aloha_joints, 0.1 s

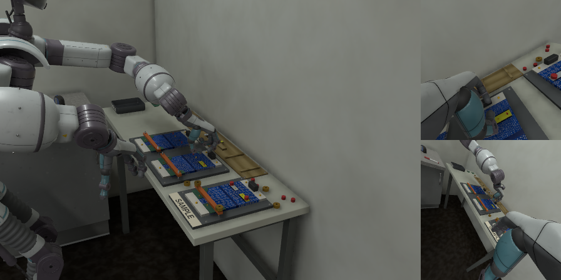R joints 97 132 -86 134 120 -46 -47, 296 -532 195, 0 0 -100, 83 56 1, 119, tips 21 -14 152, 30 130 154, 6 130 155. L joints 105 12 -98 95 42 -75 95, 719 -202 50, -1 -10 -99, -100 0 1, 9, tips 24 -37 133, 26 -79 136, 8 -54 93. Torso joints 464. Base. Camera 49 -1585 824, 41 81 -42, 90 -44 2
[1.824, 0.202, -1.709, 1.657, 0.729, -1.311, 1.658, 0.08, 0.024, -0.037, 0.133, 0.026, -0.079, 0.136, 0.008, -0.054, 0.093, 1.686, 2.310, -1.497, 2.330, 2.095, -0.799, -0.826, 1.00, 0.021, -0.014, 0.152, 0.030, 0.130, 0.154, 0.006, 0.130, 0.155, 0.464, 0.000, 0.000, 0.000]

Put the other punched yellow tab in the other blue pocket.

[1.837, 0.243, -1.722, 1.662, 0.744, -1.186, 1.516, 0.08, 0.024, -0.038, 0.133, 0.026, -0.079, 0.136, 0.008, -0.054, 0.092, 1.685, 2.309, -1.499, 2.329, 2.094, -0.799, -0.826, 1.00, 0.021, -0.014, 0.152, 0.030, 0.130, 0.154, 0.006, 0.130, 0.155, 0.464, 0.000, 0.000, 0.000]
